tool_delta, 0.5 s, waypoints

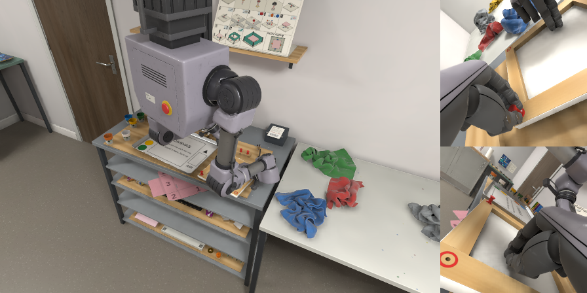R 101 983 997, -30 91 27, -68 -41 60, 0, tips 15 47 122, 21 54 126, 5 47 124, -12 43 56, -28 40 51. L 47 969 1202, 11 99 5, -89 8 45, 0, tips 14 -40 123, 21 -56 125, 5 -52 124, -12 -43 56, -28 -40 51. Base. Camera 1019, 1 61 79, 100 -2 0

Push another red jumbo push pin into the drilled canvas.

R501499501500501500500t502514494i499486494m500493496r500500501l500500500 L501499494500500499500t504479491i499513495m500509495r500500499l500501500 B500500500
